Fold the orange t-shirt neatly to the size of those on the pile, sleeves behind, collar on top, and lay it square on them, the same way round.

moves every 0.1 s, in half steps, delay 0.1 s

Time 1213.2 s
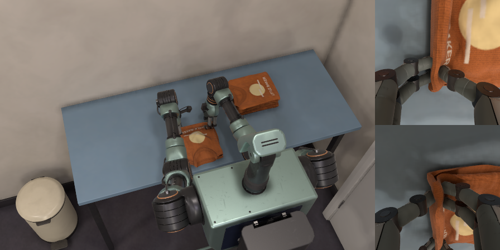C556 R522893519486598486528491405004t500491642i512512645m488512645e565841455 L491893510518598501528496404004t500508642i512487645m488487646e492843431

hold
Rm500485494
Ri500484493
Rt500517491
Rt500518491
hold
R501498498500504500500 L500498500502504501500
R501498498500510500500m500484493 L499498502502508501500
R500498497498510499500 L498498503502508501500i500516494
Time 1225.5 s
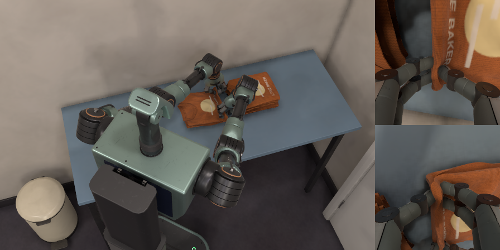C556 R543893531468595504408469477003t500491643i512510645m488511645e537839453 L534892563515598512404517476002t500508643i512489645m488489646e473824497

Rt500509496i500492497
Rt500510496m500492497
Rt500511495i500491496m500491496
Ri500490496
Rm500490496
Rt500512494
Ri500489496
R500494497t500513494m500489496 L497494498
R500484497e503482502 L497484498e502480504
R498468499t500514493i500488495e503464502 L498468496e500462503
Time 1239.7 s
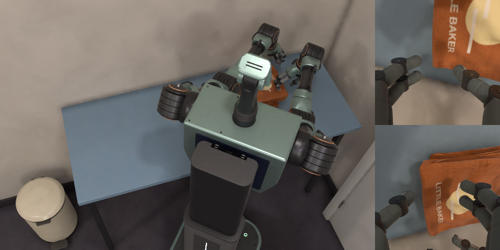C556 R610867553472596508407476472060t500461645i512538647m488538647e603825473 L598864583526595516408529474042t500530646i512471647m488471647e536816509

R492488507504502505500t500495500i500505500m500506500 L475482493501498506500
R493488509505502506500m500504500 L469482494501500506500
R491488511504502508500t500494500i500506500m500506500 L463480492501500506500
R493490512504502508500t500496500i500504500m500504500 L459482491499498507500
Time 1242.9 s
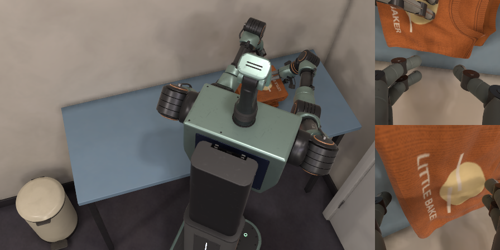C556 R599879567453586522413459474124t500428645i512570647m488570646e608818478 L572854578508598517405513472042t500530646i512471647m488471647e531827504

hold
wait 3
R496496495 L500498500
hold
hold
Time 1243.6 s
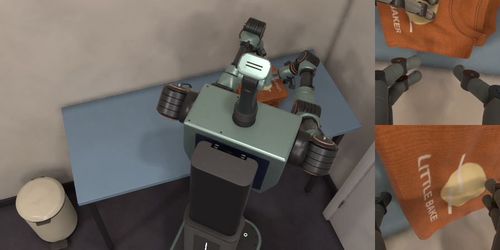C556 R599879568453586522413459474124t500428645i512570647m488570646e608818477 L572854578508598517405513472042t500530646i512471647m488471647e531826504

L500498497
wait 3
R496496495499500502500
R494496495
R491498495
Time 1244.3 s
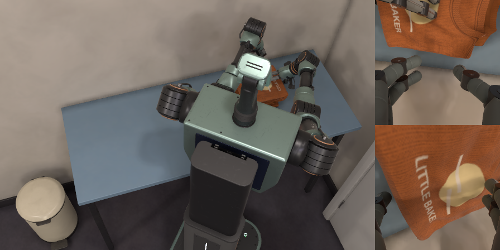C556 R599879567453586521413458474124t500428645i512570647m488570646e607818477 L573854578508598517405513472042t500530646i512471647m488471647e531826504

R489498494
R489496494
R489496494499500502500
R489496494
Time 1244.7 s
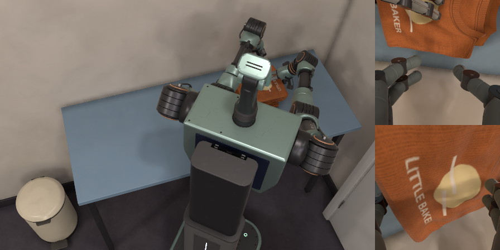C556 R597879567453586521413458474124t500428645i512570647m488570646e606819477 L573854578508598517405513472042t500530646i512471647m488471647e531826504

R491496493
R491498493499498502500
R489496494t500501501
R489496494
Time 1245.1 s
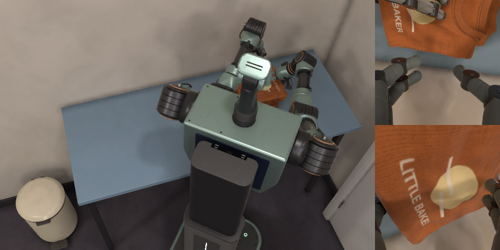C556 R595879566452585520414457474125t500428645i512570647m488570646e605819477 L573854578508598517405513472042t500530646i512471647m488471647e531826504

R488498493t500502501
R488498493499500502500
R488498493
R488496496499500502500
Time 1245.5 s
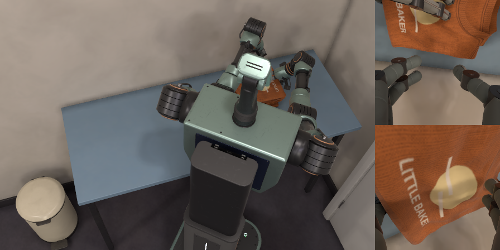C556 R593879565451585519414456474124t500428646i512570647m488570646e604820476 L573854578508598517405513472042t500530646i512471647m488471647e531826504

R488496496
R491496495t500502500
R494498495
R496496495
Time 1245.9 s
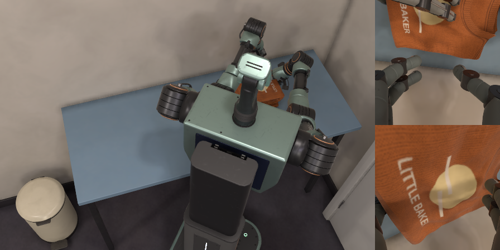C556 R591879565451585519414456474123t500429646i512570647m488570646e603821476 L573854578508598517405513472042t500530646i512471647m488471647e531826504

R496496495
hold
Rt500500501
R500498497
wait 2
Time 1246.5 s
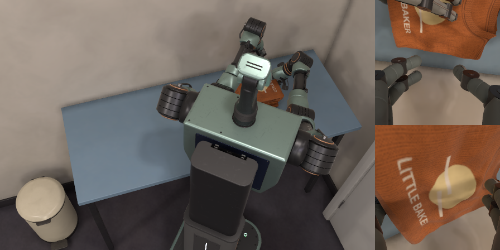C556 R591879565451585519414456474124t500429646i512570647m488570646e602821476 L573854578508598517405513472042t500530646i512471647m488471647e531826504

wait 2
R508498499t500500499
R519498502502500501500
R523496503503502500500
R522496502t500499500
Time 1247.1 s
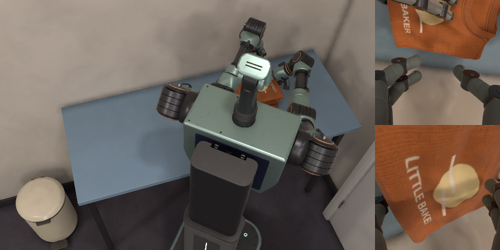C556 R593879565451585519414456474123t500430646i512570647m488570646e604820476 L572854578508598517405513472042t500530646i512471647m488471647e531826504

R519496502503500500500
R517496501504500498500
R514494501
R510494500500500497500
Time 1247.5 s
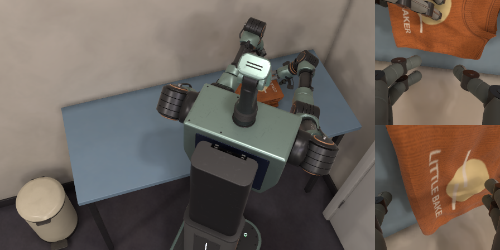C556 R597878567451585521414457474124t500429646i512570647m488570646e607819477 L573854578508598517405513472042t500530646i512471647m488471647e531826504

R508484499500500497500
R505476496500500497500
R504462495500500497500
R502452494498498496500
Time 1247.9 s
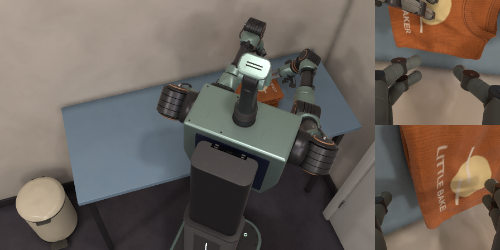C556 R599876567453586521413458474124t500429646i512570647m488570646e607818477 L573854578508598517405513472042t500530646i512471647m488471647e531826504

R503450492496498495500
R503450492496498495500
R505454494498498496500
R506460492498498496500
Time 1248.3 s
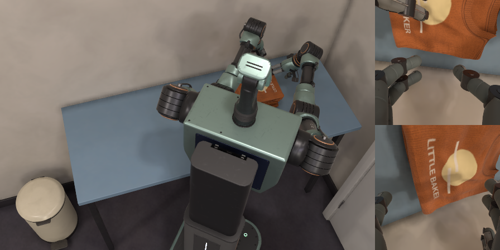C556 R600866567456588519412461474124t500429646i512570647m488570646e606818478 L573854578508598517405513472042t500530646i512471647m488471647e531826504

R506462489496498495500
R504464488495498494500
R504464488495498494500
R505464486494496495500
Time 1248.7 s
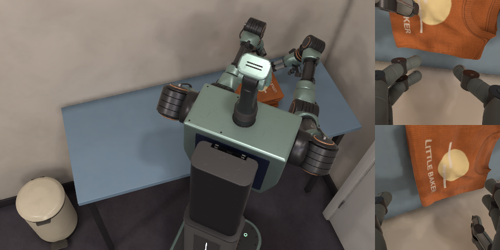C556 R602859565459590517411464473124t500429646i512570647m488570646e606817478 L573854578508598517405513472042t500530646i512471647m488471647e531826504

R507468485494496495500
R508468483493496492500
R506468482493498492500
R505468481493498492500
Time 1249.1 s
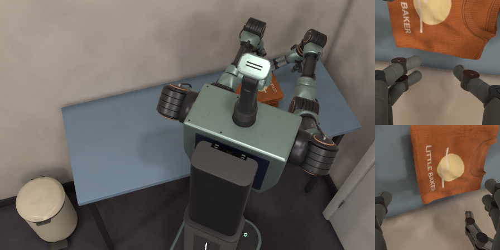C556 R604852562463592512410467473124t500429646i512570647m488570646e605815480 L573854578508598517405513472042t500530646i512471647m488471647e531826504

R506470479492496494500
R508474481492496494500
R505484486494498495500
hold
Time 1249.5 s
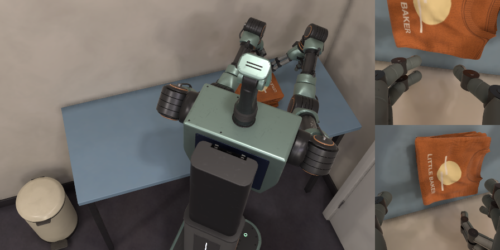C556 R605846559467594506409470472124t500429646i512570647m488570646e605813481 L572854578508598517405513472042t500530646i512471647m488471647e531826504

hold
R500498497
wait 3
R500498497
hold
hold
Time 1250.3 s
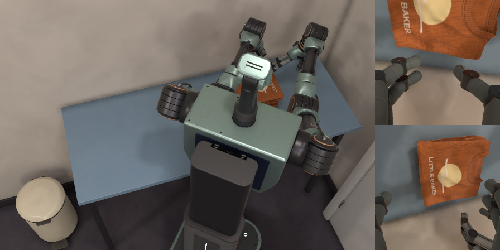C556 R606846558468595505408471473124t500429646i512570647m488570646e605813481 L573854578508598517405513472042t500530646i512471647m488471647e531826504

R500498497 L488502509502494501500
L475508519500486503500
L469512524500484503500
L472512524502484501500
L473514522502486501500
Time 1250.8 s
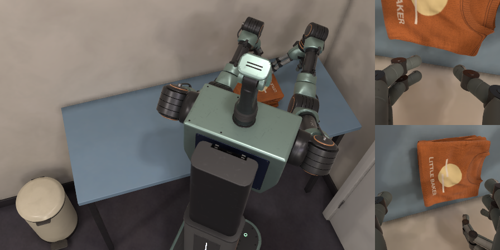C556 R606846558468595505408471473124t500429646i512570647m488570646e605813481 L569856582505598517407511465042t500530646i512471647m488471647e528826506

L475514519502488501500
L478514516503488502500
L480516512503488502500
L483518512502490501500
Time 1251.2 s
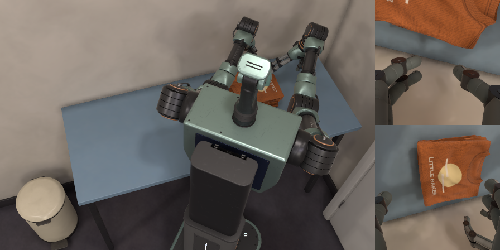C556 R606846558468595505408471473124t500429646i512570647m488570646e605813481 L563859586503598519411511456042t500530646i512471647m488471647e525827509

L484520511502492501500
L489520507
L493520502499496502500
L496522502
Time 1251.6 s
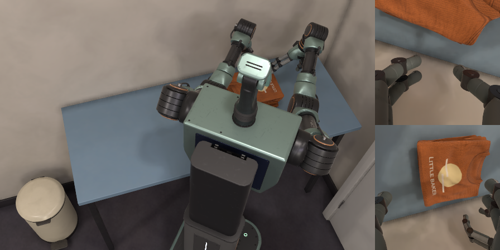C556 R606846558468595505408471473124t500429646i512570647m488570646e605813481 L560864589500598520414510451042t500530646i512471647m488471647e523828509

L497526500502498501500
L496534499502498501500
L497538498
L498536499
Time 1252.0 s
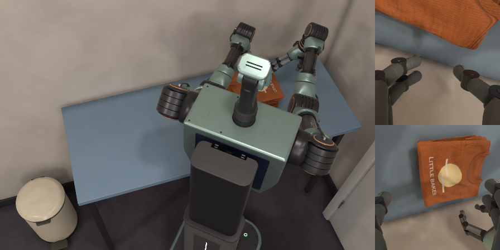C556 R606846558468595505408471473124t500429646i512570647m488570646e605813481 L559870589499598520414509449042t500530646i512471647m488471647e522828509

L498534499499498502500
L498526499
L498514499
R500498497 L498506496
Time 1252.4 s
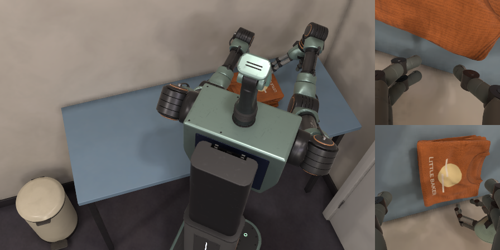C556 R606846558468595505408471473124t500429646i512570647m488570646e605813481 L559877590498598519415508448042t500530646i512471647m488471647e522829509

L499500494
L501498493
L502496491
L502496491
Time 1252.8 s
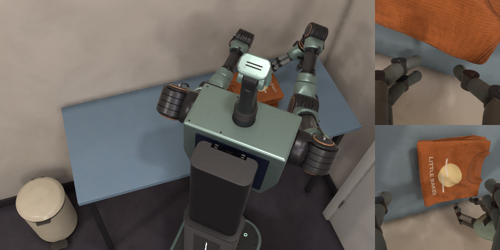C556 R606846558468595505408471473124t500429646i512570647m488570646e605812481 L559879589498598519415508448042t500530646i512471647m488471647e522829508

L503498490
L503498487
L501498486
L501498486
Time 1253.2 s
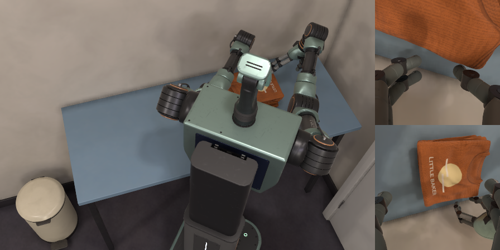C556 R606846558468595505408471473124t500429646i512570647m488570646e605812481 L560879588498598519415508448042t500530646i512471647m488471647e522830507

L502498484
L503496482
L503498482
L501498488
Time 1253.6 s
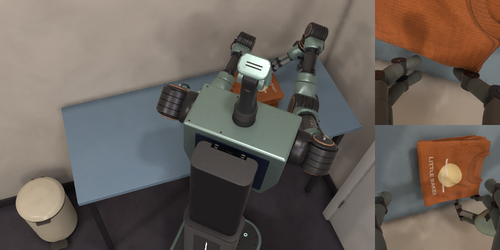C556 R606846558468595505408471473124t500429646i512570647m488570646e605812481 L560879585498598519415508448042t500530646i512471647m488471647e523832504

hold
hold
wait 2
L498496506
L496494512498500499500
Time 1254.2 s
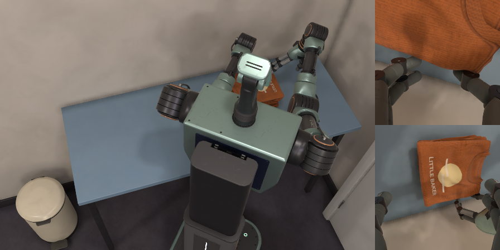C556 R606846558468595505408471473124t500429646i512570647m488570646e605812481 L561879583498598519415508448042t500530646i512471647m488471647e523833503

L493494515
L492496514498500499500
L492498514498500499500
L493500512497500498500
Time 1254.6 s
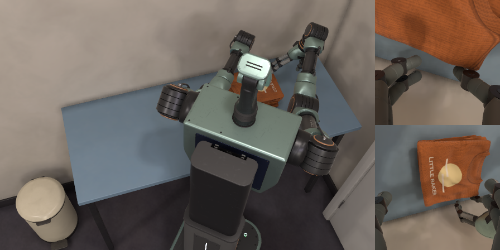C556 R606846558468595505408471473124t500429646i512570647m488570646e605812481 L560878587498598518415508448042t500530646i512471647m488471647e522831507

L493502512
L495502509500500497500
L495504504500500497500
L494506498
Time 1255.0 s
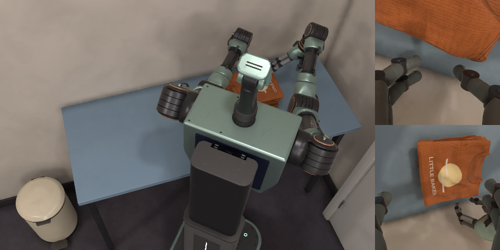C556 R606846558468595505408471473124t500429646i512570647m488570646e605812481 L558879590500599517415509448042t500530646i512471647m488471647e521829510

L495508496498502499500
L498510496
L498506499498500499500
L500500497
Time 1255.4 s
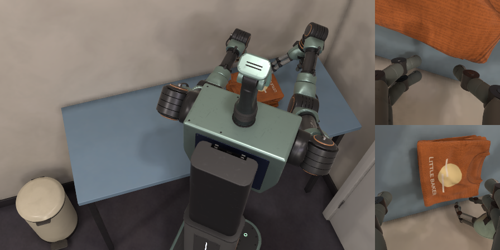C556 R606846558468595505408471473124t500429646i512570647m488570646e605812481 L558881590501599516415509448042t500530646i512471647m488471647e520829510

hold
hold
hold
hold
L503498492
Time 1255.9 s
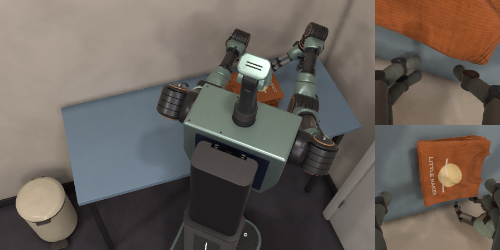C556 R606846558468595505408471473124t500429646i512570647m488570646e605812481 L558881590502599515415509448042t500530646i512471647m488471647e519829510

L507498488
L508498483
L507498485
L504498488
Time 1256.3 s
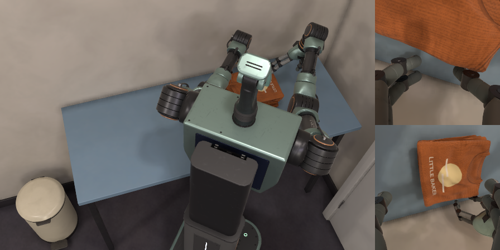C556 R606846558468595505408471473124t500429646i512570647m488570646e605812481 L559881587502599515415509448042t500530646i512471647m488471647e520830509

L503498490
L503498490
L504498488
L501496488
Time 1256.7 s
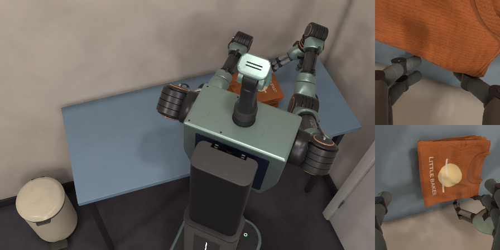C556 R606846558468595505408471473124t500429646i512570647m488570646e605812481 L560881586502599515415509448042t500530646i512471647m488471647e521831507

L501496488
L502498491
L502498491
L501498493
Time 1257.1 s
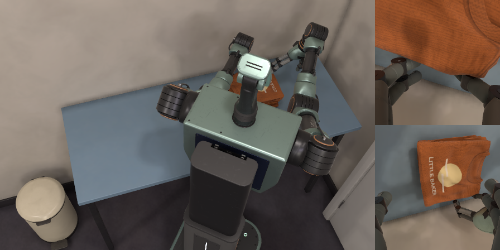C556 R606846558468595505408471473124t500429646i512570647m488570646e605812481 L561881584502599515415509448042t500530646i512471647m488471647e521832506

L501498493
hold
L501498496
L501498496
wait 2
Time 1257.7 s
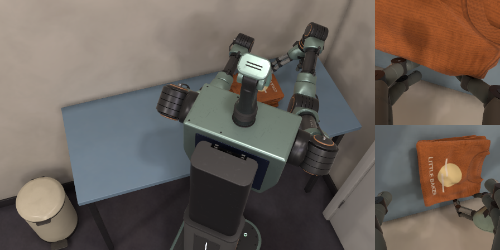C556 R606846558468595505408471473124t500429646i512570647m488570646e605812481 L561881583501599515415509448042t500530646i512471647m488471647e522832505

Lt500501500
Lt500501500
Lt500501499
hold
L498496506
L493496515
L492496519
L492496519t500499501
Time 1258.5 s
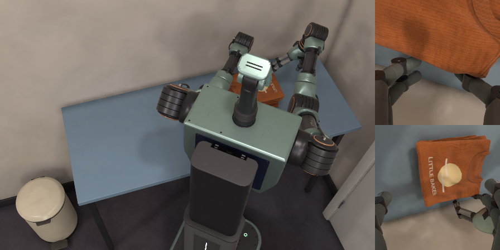C556 R606846558468595505408471473124t500429646i512570647m488570646e605812481 L560881585501599515415509448043t500531645i512471647m488471647e521831506

L494494518
L495492516
L496488515
L494486511t500501500i500499500m500499500
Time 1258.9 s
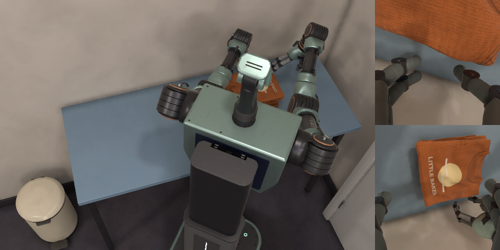C556 R606846558468595505408471473124t500429646i512570647m488570646e605812481 L559880590502599515415509448042t500530646i512471647m488471647e521829510

L496482505
L500478500500502500500t500503500i500497500m500497500
L502472497500504500500
L502468494500506500500t500503500i500497500m500497500
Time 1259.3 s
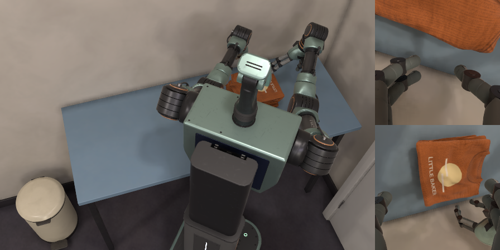C556 R606846558468595505408471473124t500429646i512570647m488570646e605812481 L559877591502599515414509449045t500532646i512469647m488469647e520827512

L504464495501506498500t500503500i500497500m500497500
L504466495501506498500t500503500i500497500m500497500
L504466495501506498500t500505500i500495500m500495500
L506468492500506500500t500503500i500497500
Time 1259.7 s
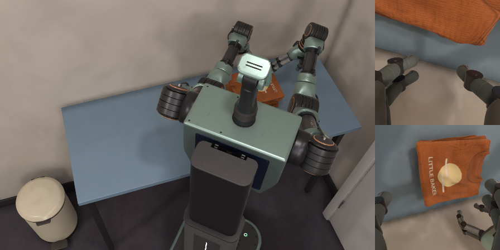C556 R606846558468595505408471473124t500429646i512570647m488570646e605812481 L560870590503599515412510453052t500535646i512466647m488466647e521826512

L509468489500508500500t500507500i500493500m500493500
L510468487501508498500t500503500i500496500m500497500
L511468486501508498500t500509500i500491500m500491500
L512470484501510498500t500504500i500496500m500496500
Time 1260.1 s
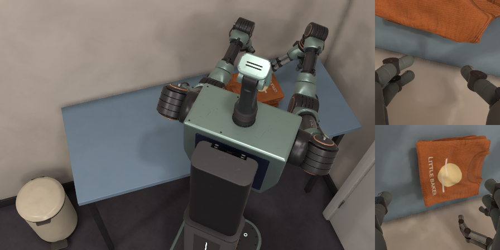C556 R606846558468595505408471473124t500429646i512570647m488570646e605812481 L562864589505599516410511458063t500541646i512460647m488461647e522826511

L512472484503510500500t500510500i500490500m500489500
L511474483503508500500t500504500i500496500m500496500
L509476482500506500500t500511500i500489500m500489500
L508478483500506500500t500504500i500496500m500496500
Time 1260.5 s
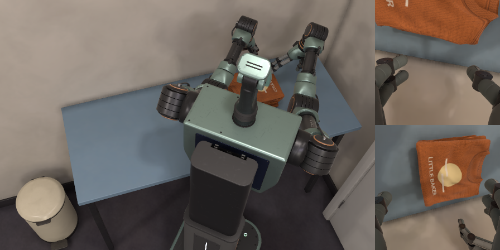C556 R606846558468595505408471473124t500429646i512570647m488570646e605812481 L565858586506598517408512464079t500549646i512452647m488452647e524826510

L508478486500506500500t500511499i500489499m500489499
L508480483500506500500t500503499i500497499m500497499
L508482483501506498500t500510500i500490500m500490500
L508484481500506500500t500501500i500498500m500499500
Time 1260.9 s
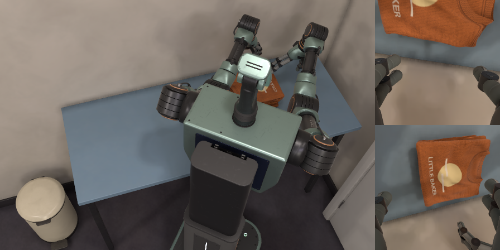C556 R606846558468595505408471473124t500429646i512570647m488570646e605812481 L567854583507598517406512468096t500557645i512444647m488444646e526826508

L506484482502506501500t500509500i500491500m500491500
L505486484t500509500i500490500m500490500
L503492487500502500500
Lt500505500
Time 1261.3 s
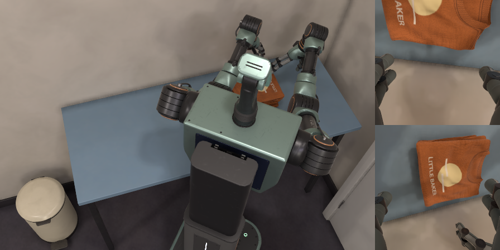C556 R606846558468595505408471473124t500429646i512570647m488570646e605812481 L568852580508598517405512471118t500568646i512433647m488433647e528827506

hold
hold
B499499500
B494495500
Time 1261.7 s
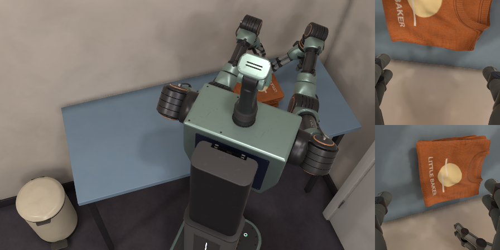C556 R606846558468595505408471473124t500429646i512570647m488570646e605812481 L568852580508598517405512472124t500571646i512430647m488430647e529827506

B484488500
B472479500
R501492486503500500500 B462471500
R502492484 B455465500
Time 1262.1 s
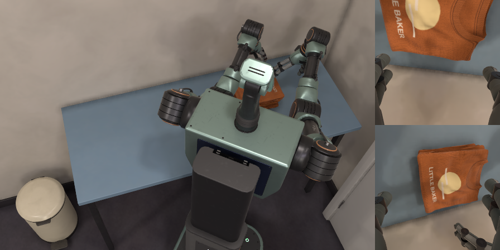C556 R608846550468595504408471473124t500429646i512570647m488570646e607813473 L570852571508598516405512471124t500571646i512430647m488430647e530827498

B452463500
B451462500
B455465500
B460469500
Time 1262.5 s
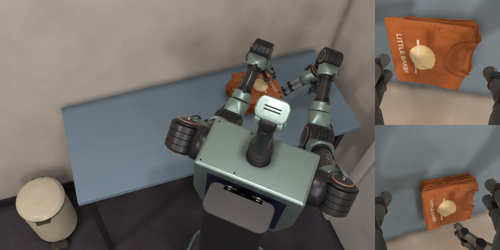C556 R614845523468595506408471472124t500429646i512570647m488570646e612813449 L576851544508598517405512472124t500571646i512430647m488430647e536827474

B468476500
B478483500
B490492500
hold
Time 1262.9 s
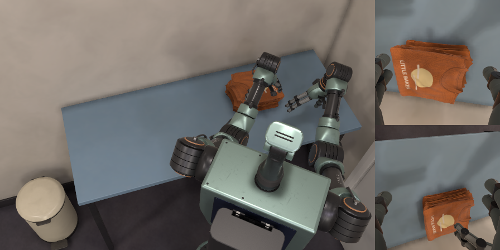C556 R618845507468595506408471472124t500429646i512570647m488570646e617813432 L580851529507598517405512471124t500571646i512430647m488430647e540827457

hold
hold
hold
hold
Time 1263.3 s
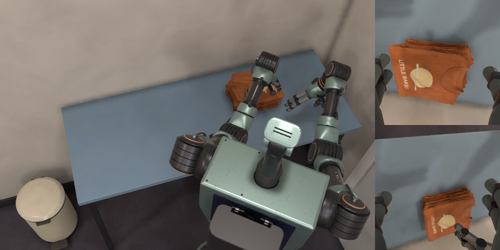C556 R617846510469595505408471472124t500429646i512570647m488570646e617813431 L579852531508598516405512471124t500571646i512430647m488430647e540827457

hold
hold
hold
hold
